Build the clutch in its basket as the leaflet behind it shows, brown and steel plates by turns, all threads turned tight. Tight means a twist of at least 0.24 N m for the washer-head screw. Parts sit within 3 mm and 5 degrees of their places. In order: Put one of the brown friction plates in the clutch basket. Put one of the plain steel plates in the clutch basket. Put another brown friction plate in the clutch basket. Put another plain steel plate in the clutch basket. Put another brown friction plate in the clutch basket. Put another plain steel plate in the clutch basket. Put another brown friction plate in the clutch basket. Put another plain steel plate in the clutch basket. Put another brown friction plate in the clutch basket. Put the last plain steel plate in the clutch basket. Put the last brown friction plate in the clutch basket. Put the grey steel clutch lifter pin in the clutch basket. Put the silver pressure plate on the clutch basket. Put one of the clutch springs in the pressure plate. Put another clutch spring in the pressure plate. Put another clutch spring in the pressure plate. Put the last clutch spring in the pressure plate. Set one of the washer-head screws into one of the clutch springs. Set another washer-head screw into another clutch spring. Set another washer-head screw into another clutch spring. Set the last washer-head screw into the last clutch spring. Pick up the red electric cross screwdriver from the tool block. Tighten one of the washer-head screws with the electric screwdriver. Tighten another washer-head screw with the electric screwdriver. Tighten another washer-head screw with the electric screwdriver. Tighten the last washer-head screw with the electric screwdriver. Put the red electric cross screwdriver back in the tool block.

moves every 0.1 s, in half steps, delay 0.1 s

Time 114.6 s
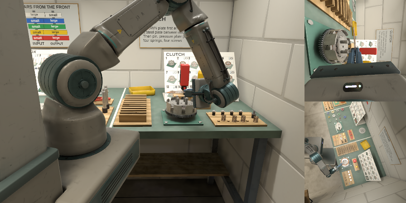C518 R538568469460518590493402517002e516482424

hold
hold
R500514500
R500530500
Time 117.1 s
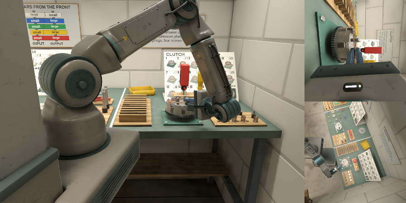C518 R538576468460517590493402516006e519488425

R510496476e514494477
R519492457498500499512e520486461
R517490464488500495500
R508500483474500489500
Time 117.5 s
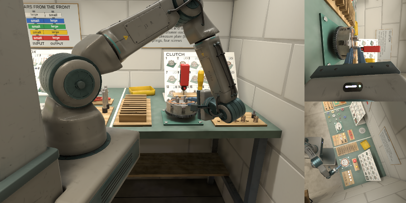C518 R540574463461521589492402519018e521485420

R503498495469500486500
R501496498469500486500
R501496496469500486500
R503498495469500486500
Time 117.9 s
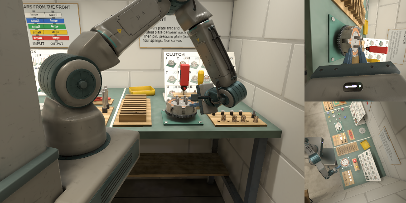C518 R541574461464544582482410541018e512475422

R501496496469502486500
R501496496469502486500
R503494495469500486500
R505496495470500488500
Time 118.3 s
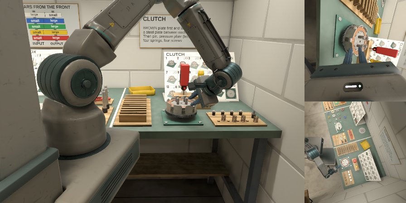C518 R541573460470565569474424560018e501468425

R503498497481500493500
hold
R500500500
hold
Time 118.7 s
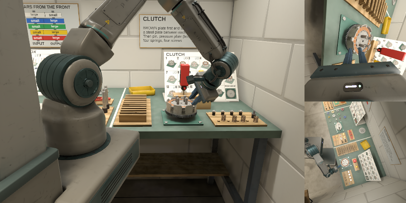C518 R542573460472572564471430566018e498466425

hold
R500500500
R509494487494506500504
R526480466483514499500
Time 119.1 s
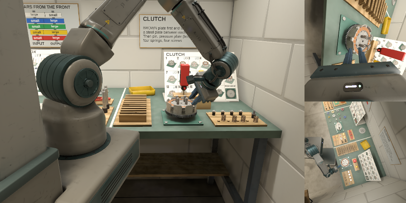C518 R542573459473573563472432567022e497465425

R538470450477520498500e475478492
R541466445475522499500e476480494
R541468445475522499500e478482494
R541468445474522497500
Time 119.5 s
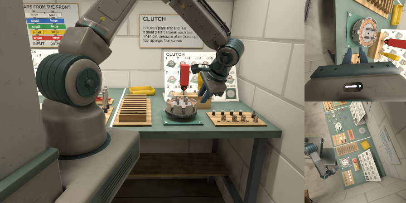C518 R551566448483584552483445582022e492461423

R540470443472522497500
R541468445473522499500
R541468445473522499500
R540468443475522499500
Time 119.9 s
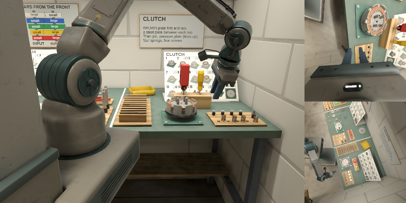C518 R560559436491593537497463593022e489459423

R538466444474522497500
R538466444472522497500e495512518
R529474456479518500500
R515488479
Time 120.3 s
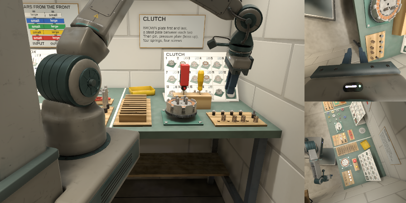C518 R567552425497598520511480597022e488461426

R503498495498502499500
hold
hold
B504500504
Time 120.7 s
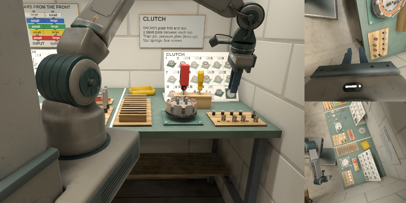C518 R568552424497598519512481597022e488461426

B514500517
B529501536
B543502554
R498500507 B551503563
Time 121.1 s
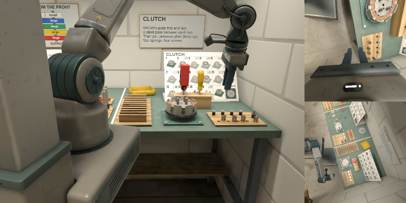C518 R564552445496598519503481598022e484460440

B554503565
B551503561
B543502551
R501500498 B530501536
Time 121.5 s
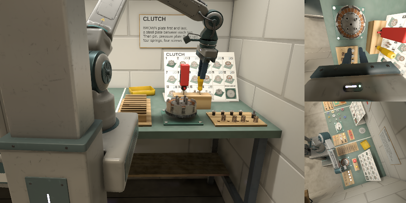C518 R550552487492598518485481597022e473460466

B515501517
hold
R503498495
hold
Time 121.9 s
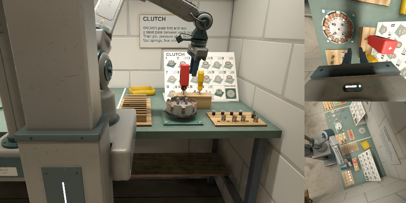C518 R547552492492598518482481597022e471461470

hold
hold
hold
R537516490498502499500 B500500500
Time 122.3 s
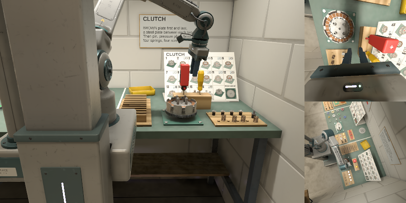C518 R547552492492598518482481597022e471461470

R573534479493506498500
R593542476493506498500
R589540477493506498500e572556521
R589540475493506496500e571558517
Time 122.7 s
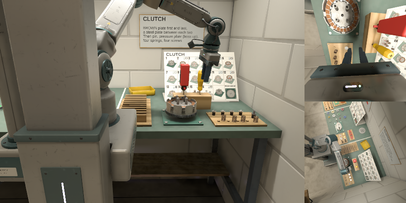C518 R564560488494599513486486598022e485471475

R589542475493506496500e572558511
R589540475493506496500e572558505
R589538475493508496500e572562498
R589540477495508495500e573564492
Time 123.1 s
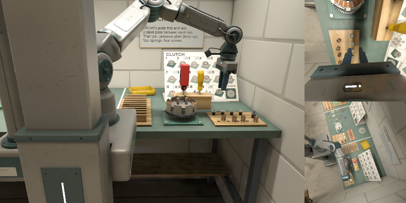C518 R584569482496600508491492599022e501484476

R587540476495506497500
R587540476493506496500
R589540475493506496500
R589540477493506496500
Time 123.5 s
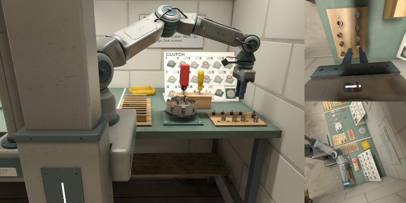C518 R605579476499600502496498600022e517498471

R583536477495506495500
R550524486497504497500
R517508495
R501498502
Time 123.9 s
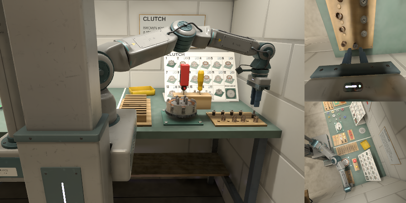C518 R614583474500600500498500600022e527508464

hold
R500502500
R502516499
R504534499
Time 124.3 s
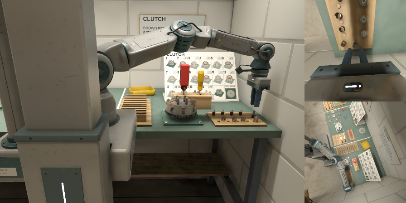C518 R614584474500600500498500600022e527509465

R504544499
R502542501
R500526500
hold
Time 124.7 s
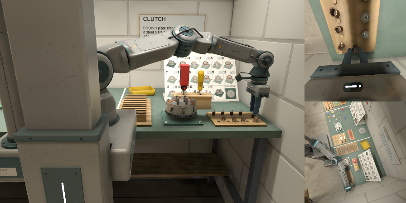C518 R615592474500600500498500600022e529513464

hold
hold
R500500500500500500478
hold
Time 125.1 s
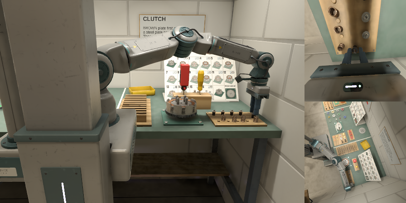C518 R615592474500600500498500600007e528513464

hold
hold
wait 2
R500466500e498488501
R492434500e488468508
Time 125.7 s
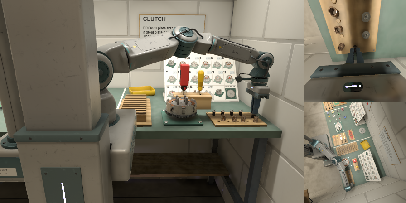C518 R615590474500600500498500600007e528512464

R455434504
R414456505
R394468507
R391470506e405426547
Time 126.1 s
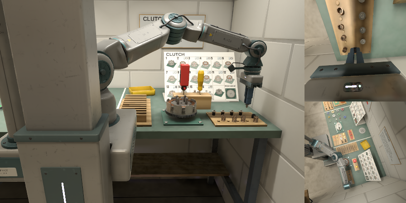C518 R600579475501600500498500600007e514496474

R391470506e407434539
R391470506e406436528
R391470506501500502500e407436518
R391472506e408440511
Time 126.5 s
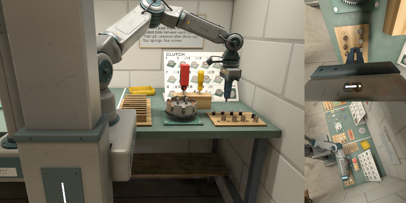C518 R577572476501600500498500600007e493482480

R391472506e405444504
R391474506e406446497
R391478506e406450491
R390486506e407456489
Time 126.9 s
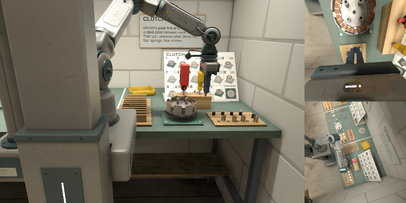C518 R554567477501600500498500600007e473470479

R388496507e408462484
R396506506e418470483
R437528503e460494497
R480546502e499514513
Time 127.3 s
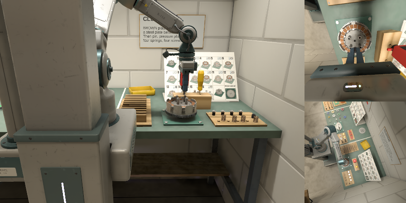C518 R534568478501600500498500600007e457464476

R501536502e512516513
hold
hold
hold
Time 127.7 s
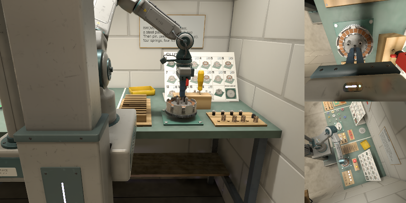C518 R534573478500600500498500600007e458466478

R498500499
R495500495501500498500
R497506497
R500514500
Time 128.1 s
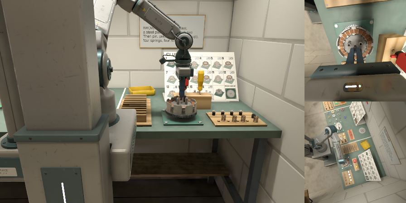C518 R533573478501600501498500600007e458466477

R500520500
R500520500
R500520500
R500518500
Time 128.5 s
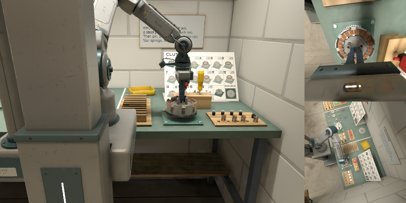C518 R533577478502600500498500600007e460468479

R498512501
hold
hold
R498500499501498502510
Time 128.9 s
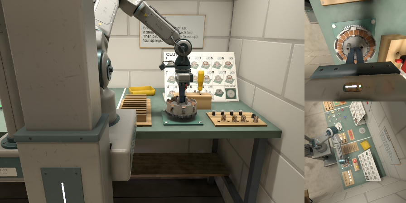C518 R533579478502600500498500600007e460468479

hold
hold
hold
hold
hold
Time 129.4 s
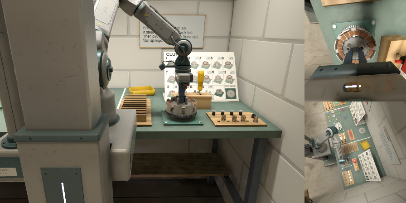C518 R533579478501600501497500600017e460468479

R500462500
R495430505500500500523e466472476
R466446528499490498500e448476479
R437486557499478498500e439488488
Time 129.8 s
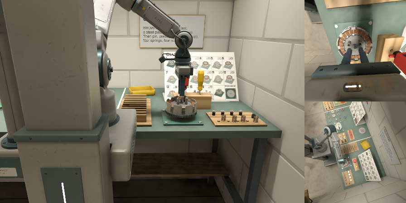C518 R530569480501600501494499600040e454464475

R421504572500472500500e436494493
R420506570502472499500e440498492
R420506570502472499500
R421506572502472499500
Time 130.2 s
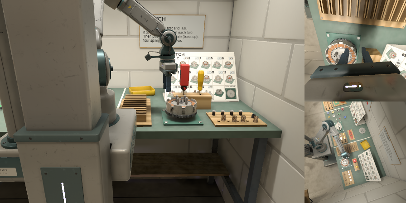C518 R513570495502600502474499597040e441463474

R421506572502472499500
R421506572501472498500
R421506572501470498500e451512497
R421506572502472499500e454514500
